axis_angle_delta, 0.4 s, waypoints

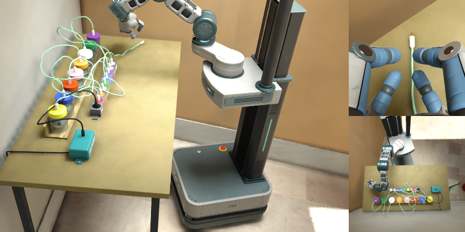R 423 -489 114, -40 -55 -74, -1 81 -59, 30, tips 0 -25 158, 25 0 157, 0 24 158, -25 0 157. Base. Camera 734 1453 1049, -23 -76 -61, -97 24 6

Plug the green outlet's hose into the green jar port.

position: -1.3 -1.9 -4.0; rotation: 0.00 1.00 0.02 15.7; gripper: 3.0; index: 0.0 0.0 0.0; middle: 0.0 0.0 0.0; ring: 0.0 0.0 0.1
base: 0.0 0.0 0.0
